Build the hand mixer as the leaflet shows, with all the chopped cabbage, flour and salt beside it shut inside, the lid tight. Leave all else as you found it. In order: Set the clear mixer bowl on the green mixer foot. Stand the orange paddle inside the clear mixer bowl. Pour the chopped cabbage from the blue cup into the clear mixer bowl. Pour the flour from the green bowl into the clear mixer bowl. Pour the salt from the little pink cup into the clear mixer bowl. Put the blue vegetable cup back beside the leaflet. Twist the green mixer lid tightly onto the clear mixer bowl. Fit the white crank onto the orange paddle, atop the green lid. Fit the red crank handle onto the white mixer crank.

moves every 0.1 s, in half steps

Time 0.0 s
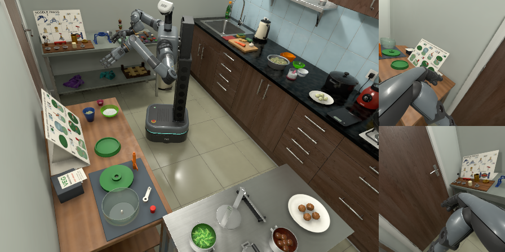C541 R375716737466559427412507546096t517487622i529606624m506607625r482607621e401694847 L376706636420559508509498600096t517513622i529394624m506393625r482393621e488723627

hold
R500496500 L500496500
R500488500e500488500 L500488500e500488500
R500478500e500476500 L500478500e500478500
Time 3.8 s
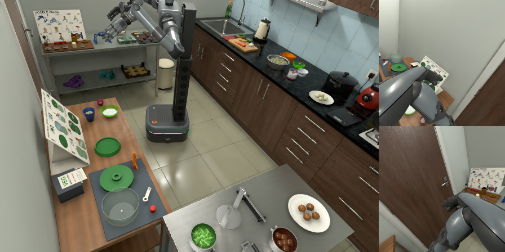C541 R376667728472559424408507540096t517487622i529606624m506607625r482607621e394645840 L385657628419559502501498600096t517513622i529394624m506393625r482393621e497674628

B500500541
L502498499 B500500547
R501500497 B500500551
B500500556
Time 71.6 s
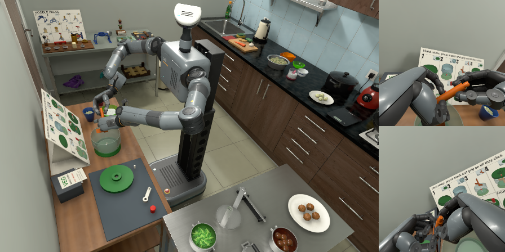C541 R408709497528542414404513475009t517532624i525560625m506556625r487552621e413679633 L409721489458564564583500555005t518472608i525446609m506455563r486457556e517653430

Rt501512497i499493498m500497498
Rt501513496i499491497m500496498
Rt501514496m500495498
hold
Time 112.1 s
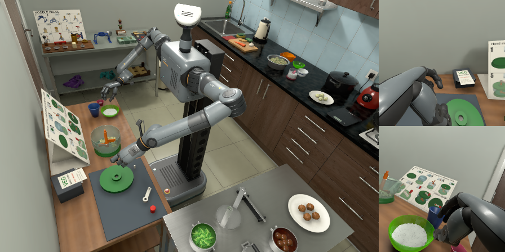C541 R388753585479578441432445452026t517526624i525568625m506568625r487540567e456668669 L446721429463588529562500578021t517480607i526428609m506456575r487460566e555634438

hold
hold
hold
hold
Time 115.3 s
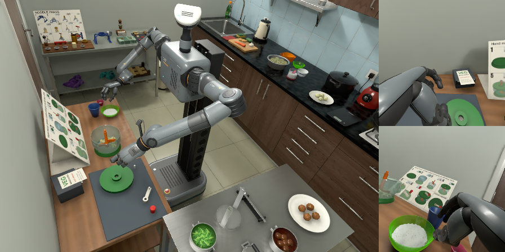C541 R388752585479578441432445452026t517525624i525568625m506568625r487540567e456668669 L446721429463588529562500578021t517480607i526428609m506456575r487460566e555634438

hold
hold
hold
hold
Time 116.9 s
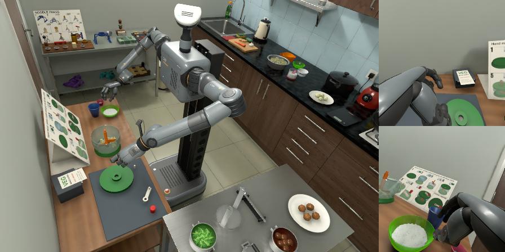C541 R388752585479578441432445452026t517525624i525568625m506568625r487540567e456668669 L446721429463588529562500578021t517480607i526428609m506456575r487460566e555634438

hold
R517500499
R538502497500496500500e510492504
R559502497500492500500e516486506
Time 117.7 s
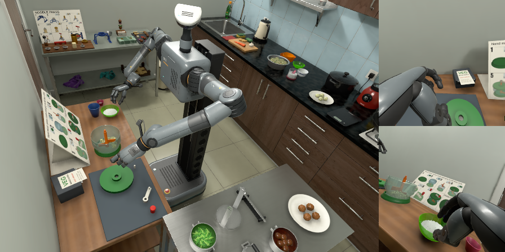C541 R404757582482577439436444448026t517525624i525568625m506568625r487540567e462668671 L446721429463588529562500578021t517480607i526428609m506456575r487460566e555633438

R501540487e496540491
R496536486e494536490
R498532490e489528489
R499528492e487524490
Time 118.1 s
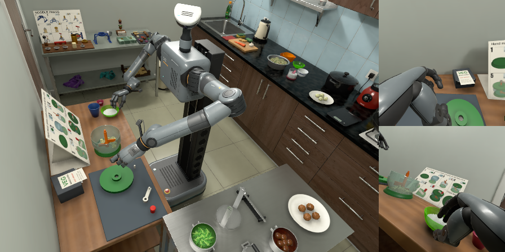C541 R403764580483577439436444448026t517525624i525568625m506568625r487540567e461676668 L446721429463588529562500578021t517480607i526428609m506456575r487460566e555633438

R499526492e488518492
R498516494
R499504498
hold
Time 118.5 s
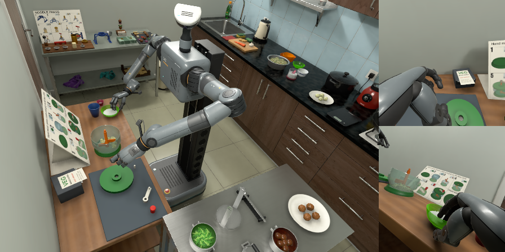C541 R403767579483577439436444448026t517525624i525568625m506568625r487540567e459679667 L446721429463588529562500578021t517480607i526428609m506456575r487460566e555633438

hold
hold
hold
hold
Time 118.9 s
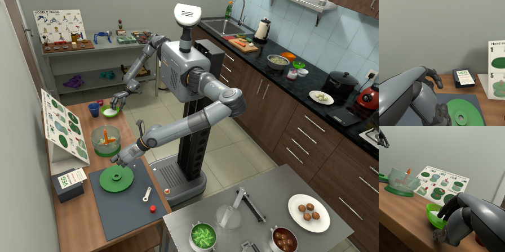C541 R403767579483577439436444448026t517525624i525568625m506568625r487540567e459679667 L446721429463588529562500578021t517480607i526428609m506456575r487460566e555633438

Rt500501500m500499500
Rt500506500i500496500m500495500
hold
Rt500505500i500495500m500495500
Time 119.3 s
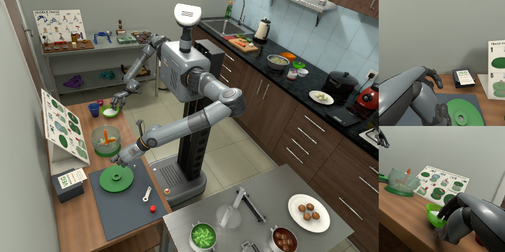C541 R403767579483577439436444448018t517530624i525565625m506564625r487540567e459679667 L446721429463588529562500578021t517480607i526428609m506456575r487460566e555633438

Rt500505500i500495500m500494500
Rt500505500i500495500m500495500
Rt500505500i500495500m500494500
Rt500505500i500495500m500494500
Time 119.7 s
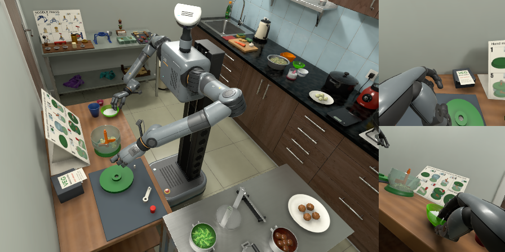C541 R403767579483577439436444448006t517536624i525559625m506557625r487540567e459679667 L446721429463588529562500578021t517480607i526428609m506456575r487460566e555633438

Rt500505500i500495500m500494500
Rt500505500i500495500m500494500
Rt500500499i499495500m500499499
Rt501510497i500495498m500494497r500500499
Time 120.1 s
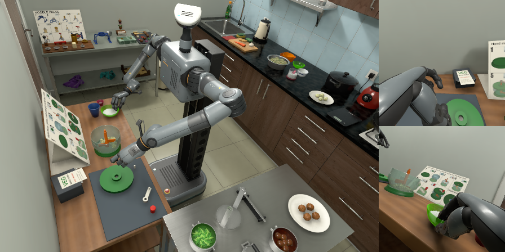C541 R403767579483577439436444448001t517537624i524555625m506554625r487540567e459679667 L446721429463588529562500578021t517480607i526428609m506456575r487460566e555633438

Rt503524490i499488495m500488493r500500497
Rt505536483i499483492m500482490
Rt505537481i499482492m500482490r500500497
Rr500500497
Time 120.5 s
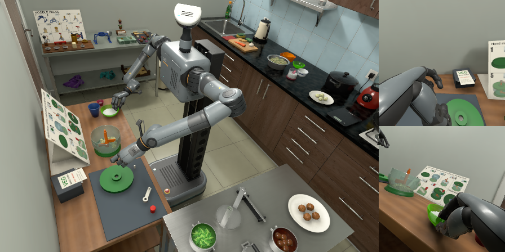C541 R403767579483577439436444448000t516540624i524554625m506552625r487540563e459679667 L446721429463588529562500578021t517480607i526428609m506456575r487460566e555633438

Rr500500497
Rm500482489r500500497
Rr500500497
hold
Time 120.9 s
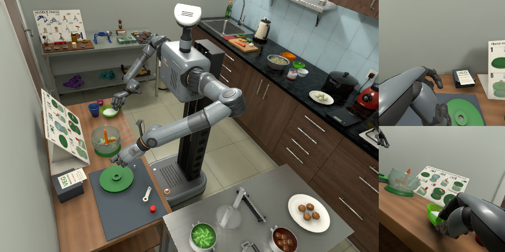C541 R403767579483577439436444448000t516540624i524555625m506553625r487540560e459679667 L446721429463588529562500578021t517480607i526428609m506456575r487460566e555633438

Rr500501497
hold
hold
Rr500501499
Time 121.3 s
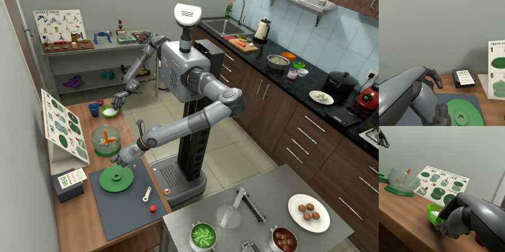C541 R403767579483577439436444448000t516540624i524555625m506553625r487541557e459679667 L446721429463588529562500578021t517480607i526428609m506456575r487460566e555633438

hold
hold
hold
hold
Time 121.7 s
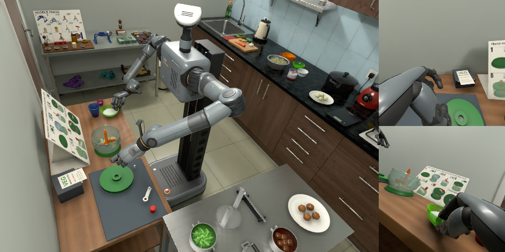C541 R403767579483577439436444448000t516540624i524555625m506553625r487542557e459679667 L446721429463588529562500578021t517480607i526428609m506456575r487460566e555633438

hold
hold
hold
hold
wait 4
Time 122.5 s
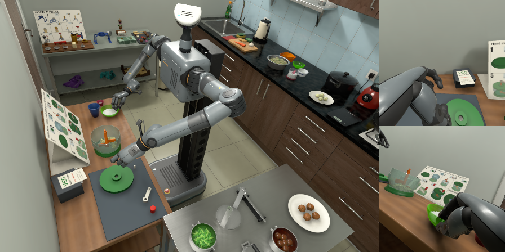C541 R403767579483577439436444448000t516540624i524555625m506553625r487542557e459679667 L446721429463588529562500578021t517480607i526428609m506456575r487460566e555633438

hold
R500498500
R500484500
R501466497
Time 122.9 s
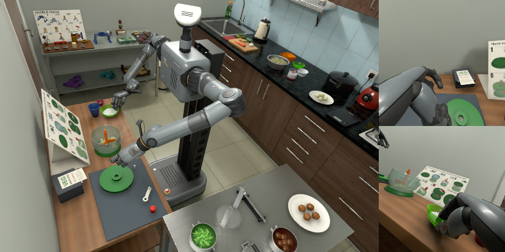C541 R403766579483577439436444448000t516540624i524555625m506553625r487542557e459678668 L446721429463588529562500578021t517480607i526428609m506456575r487460566e555633438

R504448488501498497500
R511436476502496495500
R522440454502494490500
R530450437505492485500
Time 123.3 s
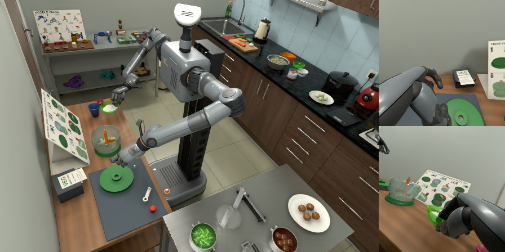C541 R406754573488579440435448445000t516540624i524555625m506553625r487542557e457668669 L446721429463588529562500578021t517480607i526428609m506456575r487460566e555633438

R534452431504490483500
R534452431504490483500
R534450431506490484500
R534448431506488484500
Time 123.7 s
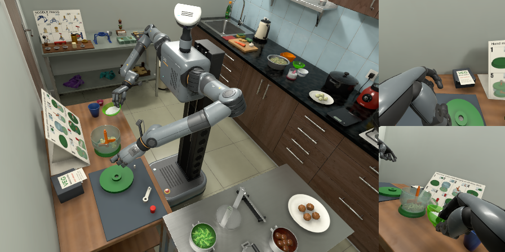C541 R414744558502582443433459438000t516540624i524555625m506553625r487542557e451663668 L446721429463588529562500578021t517480607i526428609m506456575r487460566e555633438

R534450431504488483500
R533452430504490483500
R535454429506490482500
R535456429506490484500
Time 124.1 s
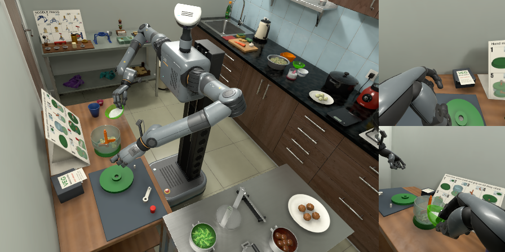C541 R422733543518583448434471431000t516540624i524555625m506553625r487542557e440662663 L446721429463588529562500578021t517480607i526428609m506456575r487460566e555633438

R534462427505490485500
R539468423504490483500
R540476425506490482500
R537482428505490485500
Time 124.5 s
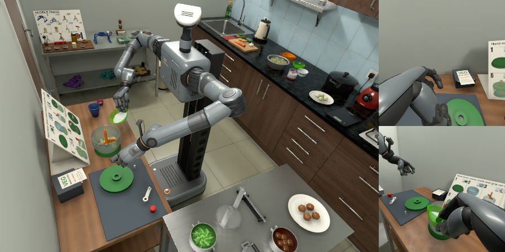C541 R431727527532583454436482425000t516540624i524555625m506553625r487542557e431675655 L446721429463588529562500578021t517480607i526428609m506456575r487460566e555633438

R530488442504492488500
R521494461503494492500
R512496482
R503498497e503512497
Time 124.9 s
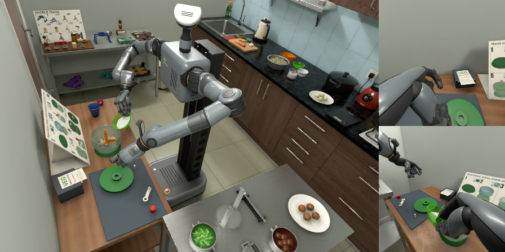C541 R436725518539581457439488422000t516540624i524555625m506553625r487542557e427685646 L446721429463588529562500578021t517480607i526428609m506456575r487460566e555633438

hold
hold
hold
hold
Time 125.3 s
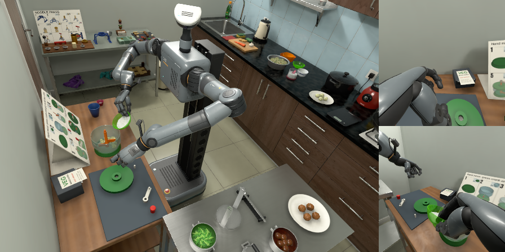C541 R436725518539581457439488422000t516540624i524555625m506553625r487542557e427686647 L446721429463588529562500578021t517480607i526428609m506456575r487460566e555634438

hold
hold
hold
hold
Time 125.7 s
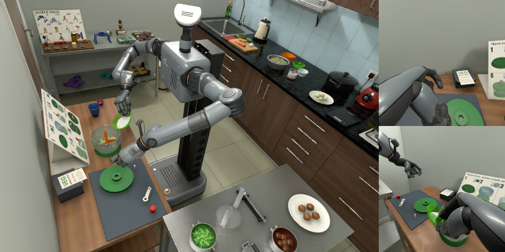C541 R436725518539581457439488422000t516540624i524555625m506553625r487542557e427686647 L446721429463588529562500578021t517480607i526428609m506456575r487460566e555634438

hold
hold
hold
hold
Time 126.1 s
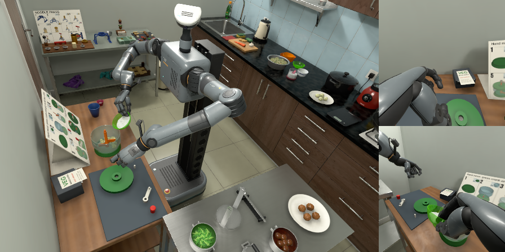C541 R436725518539581457439488422000t516540624i524555625m506553625r487542557e427686647 L446721429463588529562500578021t517480607i526428609m506456575r487460566e555634438

hold
hold
hold
hold
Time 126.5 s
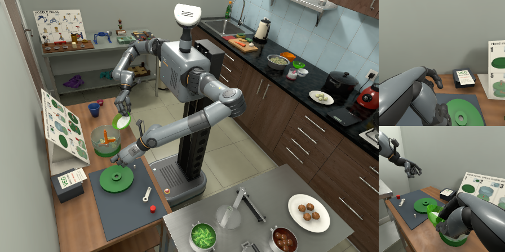C541 R436725518539581457439488422000t516540624i524555625m506553625r487542557e427685647 L446721429463588529562500578021t517480607i526428609m506456575r487460566e555634438

hold
hold
hold
hold
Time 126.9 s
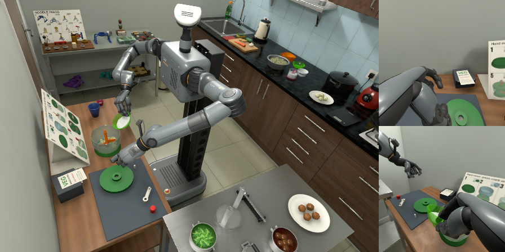C541 R436725518539581457439488422000t516540624i524555625m506553625r487542557e427685647 L446721429463588529562500578021t517480607i526428609m506456575r487460566e555634438

hold
hold
hold
hold
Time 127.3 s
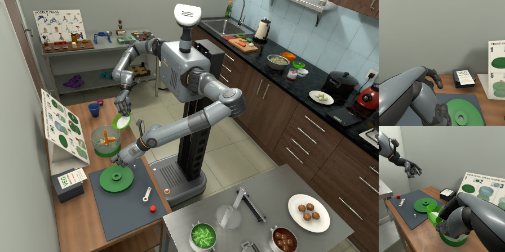C541 R436725518539581457439488422000t516540624i524555625m506553625r487542557e427685647 L446721429463588529562500578021t517480607i526428609m506456575r487460566e555634438

hold
hold
hold
hold
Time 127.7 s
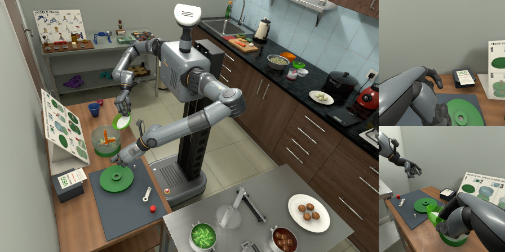C541 R436725518539581457439488422000t516540624i524555625m506553625r487542557e427685647 L446721429463588529562500578021t517480607i526428609m506456575r487460566e555634438

hold
hold
hold
hold
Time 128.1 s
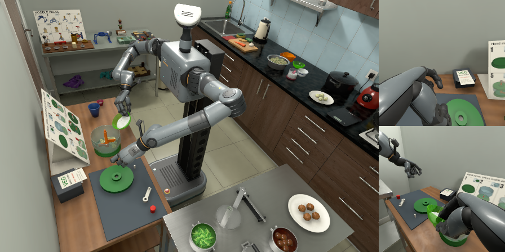C541 R436725518539581457439488422000t516540624i524555625m506553625r487542557e427686647 L446721429463588529562500578021t517480607i526428609m506456575r487460566e555634438

hold
hold
hold
hold
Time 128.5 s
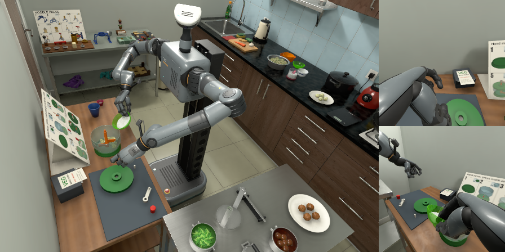C541 R436725518539581457439488422000t516540624i524555625m506553625r487542557e427685647 L446721429463588529562500578021t517480607i526428609m506456575r487460566e555634438

R500500494501504493500
R499502487504508488500
R500504480505512481500
R501504476507516475500
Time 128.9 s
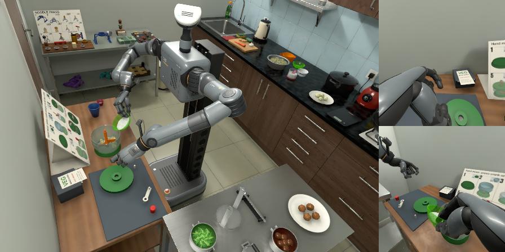C541 R436725516544579457434495425000t516540624i524555625m506553625r487542557e427689644 L446721429463588529562500578021t517480607i526428609m506456575r487460566e555634438

R497500473508518473500
R494494474508518473500
R490490476509518470500
R488484477509518470500
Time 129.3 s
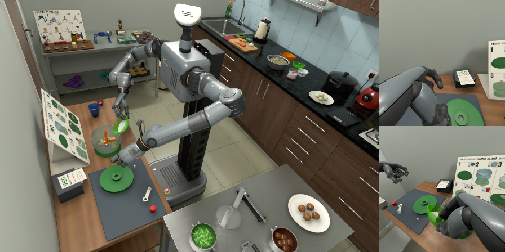C541 R435724510554571455426515435000t516540624i524555625m506553625r487542557e425695637 L446721429463588529562500578021t517480607i526428609m506456575r487460566e555634438

R485482480509516470500
R483484481508516468500
R481486482506516467500
R480486484504518468500
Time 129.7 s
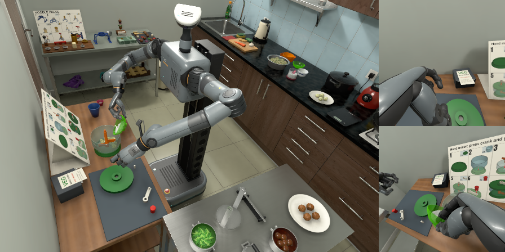C541 R432721505564559451425537446000t516540624i524555625m506553625r487542557e423698631 L446721429463588529562500578021t517480607i526428609m506456575r487460566e555634438

R479486485505518470500
R477490486504516468500
R476492489502516469500e506518484
R475494491502516469500
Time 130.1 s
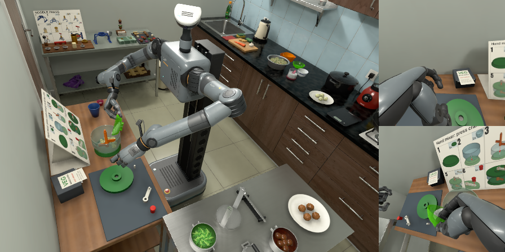C541 R427717502570544444430556456000t516540624i524555625m506553625r487542557e423701627 L446721429463588529562500578021t517480607i526428609m506456575r487460566e555634438

R475496491499518468500
R475498493499518468500
R476500495498516468500
R475502497496516469500
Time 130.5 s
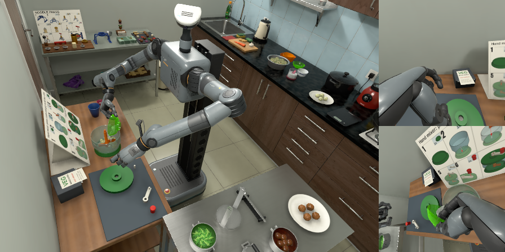C541 R421716500571526435441572464000t516540624i524555625m506553625r487542557e425704625 L446721429463588529562500578021t517480607i526428609m506456575r487460566e555634438

R474504500495518467500
R475504502495518467500
R475506502495516467500
R476510504493516468500
